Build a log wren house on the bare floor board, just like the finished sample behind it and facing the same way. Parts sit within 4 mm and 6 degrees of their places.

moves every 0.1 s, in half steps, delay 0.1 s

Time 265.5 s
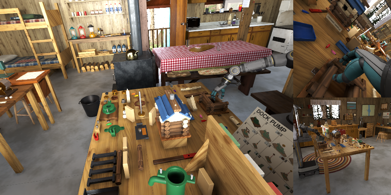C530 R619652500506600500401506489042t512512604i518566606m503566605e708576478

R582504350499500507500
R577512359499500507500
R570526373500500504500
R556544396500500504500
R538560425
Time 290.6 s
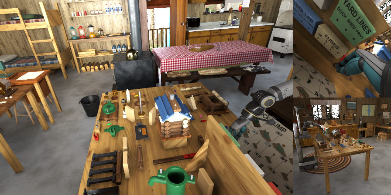C530 R595642395511599501401511490000t511535604i519541605m503542605e686565395

Ri500501500
Rt501504499
Rt501503499
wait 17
Rt500503499
hold
hold
hold
hold
hold
hold
hold
hold
hold
hold
hold
Rt501504499
hold
hold
Rt501503499
hold
hold
hold
hold
hold
Rt501504499
hold
hold
Rt501503499
hold
hold
hold
hold
Rt501504499
hold
hold
Rt501503499 B500498500
B500489500
B500476500
R496504502 B500463499
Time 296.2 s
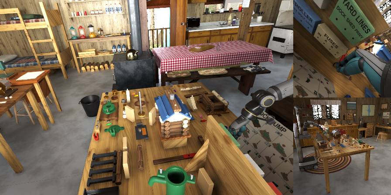C530 R594642401511599502401511490000t511535604i519542605m503542605e685565399

Ri499499499 B500452499
B499443499
Rt501504499 B499436499
B499433499
B500433499
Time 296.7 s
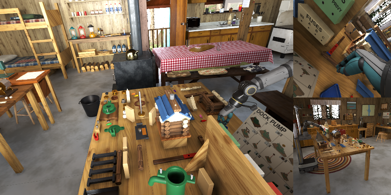C530 R591642429511599501401511490000t511535604i518540605m503542605e682565428

B500436499
Ri501500500 B500442499
B499451499
Rt501503499i501501500 B499462499
B500474500
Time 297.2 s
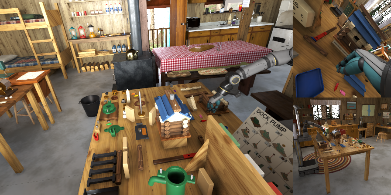C530 R588642457511599501401511490000t511535604i519540605m503542605e679565455

B500488500
hold
Ri500501500
hold
hold
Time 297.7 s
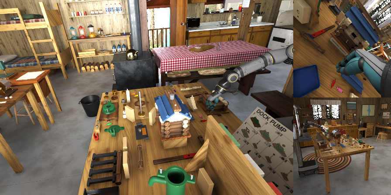C530 R588642459511599501401511490000t511535604i519540605m503542605e679565458

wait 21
Ri500501500
hold
hold
hold
hold
hold
hold
R490514481t501502499i501502500
R480524463500498500500t500495500i501509502m500506501
R469538437500496500500t500484500i502519502m500512501
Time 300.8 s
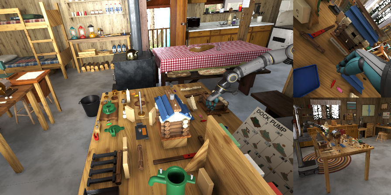C530 R587644458511599501401511490000t511534604i519541605m503543605e678565458

R460548419t500477500i500526501m500519501
R453560403500494500500t501481500i500520499m500515500
R445568391500494500500i499512498m500513499
R444570387500494500500t501496500i499504499
R445566391501494502500
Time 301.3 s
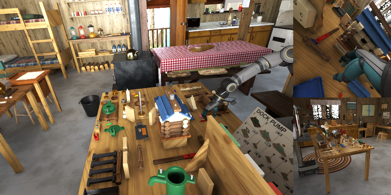C530 R578654440511599501402512487040t512512604i519566606m503564605e664568452

R454560402501494502500
R460552415
R468542433t501501500i499499500
R474532448500498500500
R482520468
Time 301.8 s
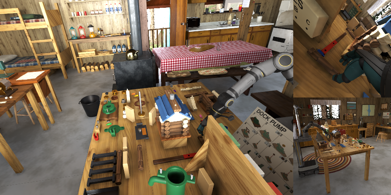C530 R570664425511599502402511484041t512512605i518566606m503566605e653572443

R490512482
hold
hold
hold
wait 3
R498524496499500507500
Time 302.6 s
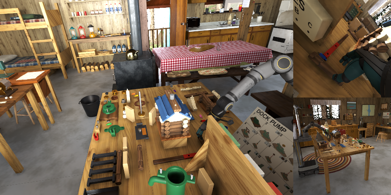C530 R570665423511599502402511483040t513513605i518566606m503566605e651573442

R499546498497502514500
R501570497497502519500
R501578497496502517500
R501572497
R499560498499500507500
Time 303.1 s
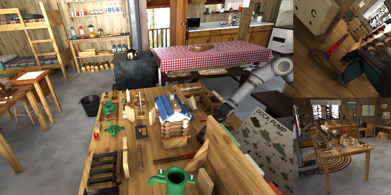C530 R570676423502600500401502484040t513513605i518566606m503566605e647574435

R497540499
hold
hold
hold
hold
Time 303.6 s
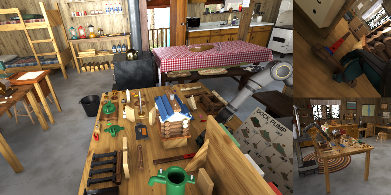C530 R569680423500600500401500484040t513513605i518566606m503566605e645576431

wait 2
Rt500505500i500494500m500496501
hold
Rt500505500i500494500m500495500
Rt500504500i500494500m500494500
Rt500504500i500494500m500494500
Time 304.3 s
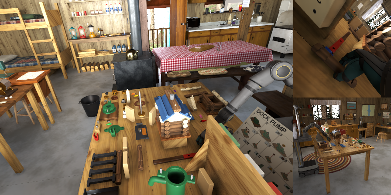C530 R569680423500600500401500484028t513518605i518558606m503559605e645576431

Rt500504500i500494500m500495500
Rt500499500i500499500m500494500
Rt500501500i500497500m500499500
Rt500508498i500494498m501498499
Rt501515496i500491497m501498498
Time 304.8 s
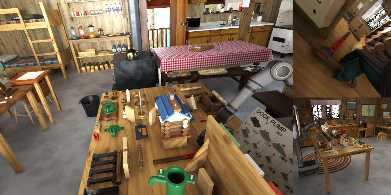C530 R569680423500600500401500484024t513518605i518555606m503556605e645576431

Rt501518495i500489496m500496498
hold
R498492496i499489497m500495499
R498470496t502515497
R498442496
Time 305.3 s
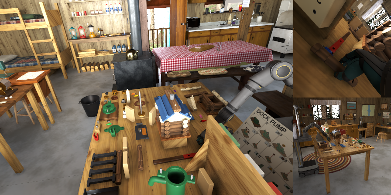C530 R569678423500600500401500484022t513520604i518555606m503556605e645575432

R499414498
R500390500500502500500e574454573
R503368507499506498500e584450571
R514364529500516494500
R535378561499534487500
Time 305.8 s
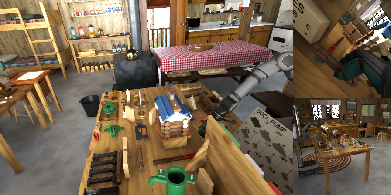C530 R570657424500600500401500487022t513520605i518555606m504556605e657567442

R556414596499552481500
R571452622498566475500
R581482640495576474500
R584498647495580472500
R586504653491582473500e547484515
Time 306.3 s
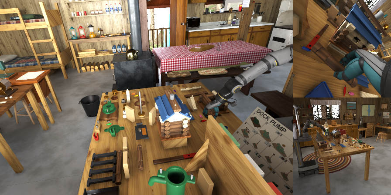C530 R586645450515599493407516533022t513520605i518555606m504556605e669557442

R586504653489582474500e541494524
R587504654485582476500
R587504654484582478500
R589504654481582480500
R589504654480582483500
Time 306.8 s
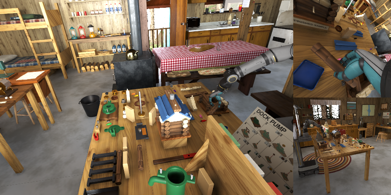C530 R602645477521595475437532571022t513520605i518555606m504556605e675558447

R587504650479578485500
R582506639479574487500
R573512621483564490500e518540558
R562522602485554491500
R546532574489540494500
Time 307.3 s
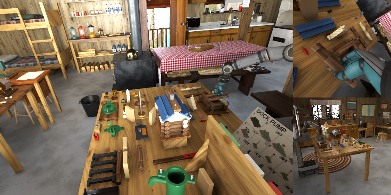C530 R618647505510588453482548586022t513520605i518555606m504556605e677564457

R528540545
R512536519497512499500
R502526506
hold
hold
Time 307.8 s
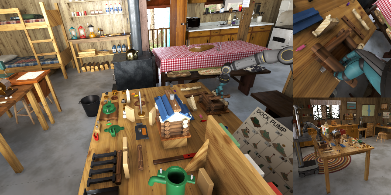C530 R621652509507586450489550586022t513520605i518555606m504556605e677568460

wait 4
R498500496
hold
hold
hold
R499512498
R500524500500502500500
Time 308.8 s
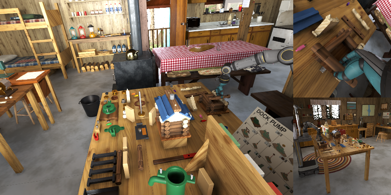C530 R621652509507587450489550586022t513520605i518555606m504556605e677568460

R500534500498502501500
R498534501
R498530501
R498528501
R499524498
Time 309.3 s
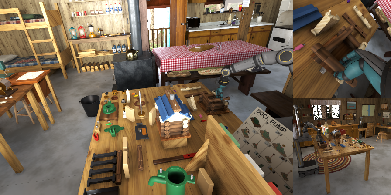C530 R621657509506586449490551585022t513520605i518555606m504556605e676571462

R499518498
R498514496
Rt503516496
hold
hold
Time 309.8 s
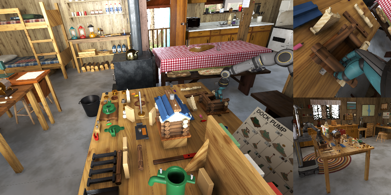C530 R621660509506586450490551586022t513520605i518554606m504555605e675572463

hold
Rt501508498i500495498m500498499
Rt499500500i500501500m500501500
Rt500499500
Rt500499500i500502500m500502500
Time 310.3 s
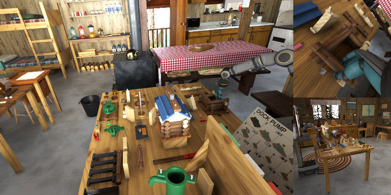C530 R621660509506586450490551586024t513518605i518555605m504555605e675572463

Rt500498500i500502500m500503500
Rt500497500i500503500m500503500
Rt500493500i500510500m500509500
Rt500495500
Rt500498500
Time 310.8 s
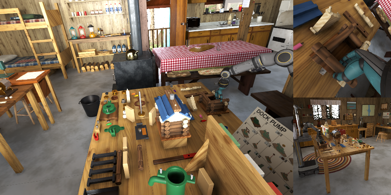C530 R621660509506586450490551586035t513514605i518561606m503562605e675572463

hold
hold
Rt499500500
R498492496
R498470496
R493448483502494504500
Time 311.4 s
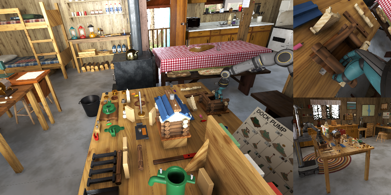C530 R621659509506586450490551586041t513513605i518566605m503566605e675571462

R482434462505486507500
R466434430507474510500
R449444395510462513500e528444453
R439458370511450517500
R432470353513444521500
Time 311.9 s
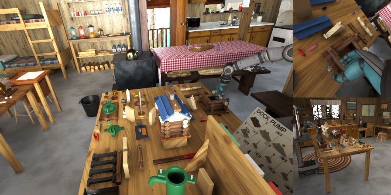C530 R615647496508589455471545584041t512512605i518566605m503566605e679561454

R430480345512440523500
R426490340509438527500
R426496340507438527500
R425500338505438526500
R426502340503438527500e503494492
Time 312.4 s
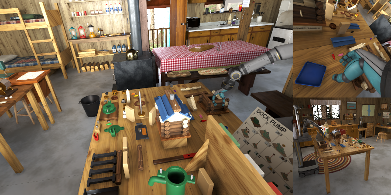C530 R601644466509593465432531567041t512512605i518566605m503566605e680554444

R425502338499438529500
R424504341496438528500
R424504341495438528500
R424504341492438527500
R425504343489440526500
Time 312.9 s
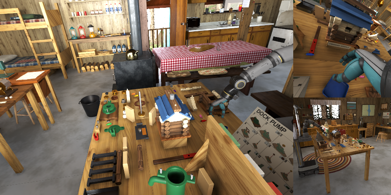C530 R586644435506594467407516532041t512512605i518566605m503566605e674557445

R426510345487440525500
R427522346484440524500
R433546366485448521500
R448578396487460516500
R465600432491474510500
